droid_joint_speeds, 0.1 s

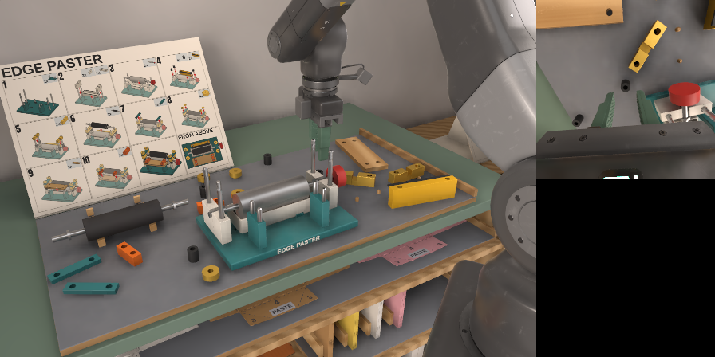R joints 31 47 83 0 50 101, 475 -331 901, 0 0 -100, -73 68 0, 32. Torso joints 486. Base. Camera 122 483 1319, 44 -76 -48, -87 -49 -4

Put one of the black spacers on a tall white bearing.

[0.00, 0.06, 0.01, 0.00, -0.07, 0.00, 0.71, -0.001, 0.000, 0.000, 0.00]
